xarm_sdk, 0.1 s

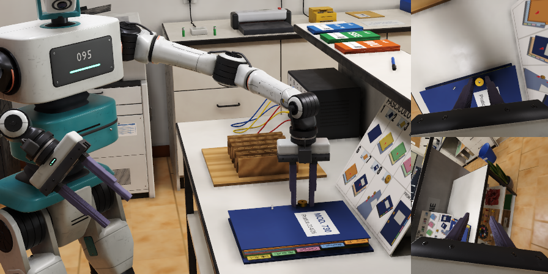R 494 -259 213, 70 31 -65, -45 -51 -73, 60. L 602 296 44, 0 0 -100, 79 61 0, 34. Base. Camera 1426 -1101 786, -60 73 -33, 78 62 -4
right.set_servo_cartesian([494.4, -258.7, 213.3, -131.4, -12.2, -55.4])
right.set_gripper_position(402)
left.set_servo_cartesian([601.6, 296.1, 44.4, -179.7, -0.1, 127.3])
left.set_gripper_position(227)
base.move(0.0, 0.0, 0.0)

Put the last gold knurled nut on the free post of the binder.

left.set_servo_cartesian([601.6, 296.1, 45.4, -179.7, -0.1, 120.3])
left.set_gripper_position(1)
